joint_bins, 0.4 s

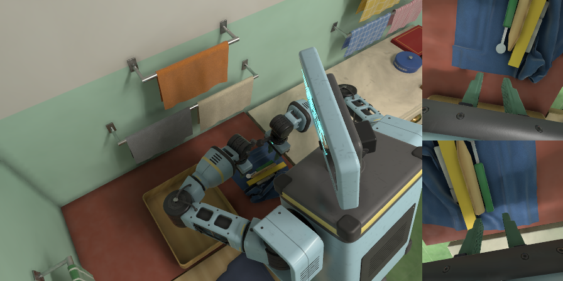R joints 89 34 -84 120 70 -93 0, 380 -107 66, 0 1 -100, 100 -9 -1, 34. L joints 94 30 -86 114 -105 89 -11, 401 78 86, -2 -5 -100, -100 9 1, 33. Torso joints 444. Base. Camera -16 511 1220, 45 -32 -83, -61 -79 -3

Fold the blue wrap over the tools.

130 134 132 102 132 135 96 78 128 110 123 85 123 125 105 76 128 128 128 128
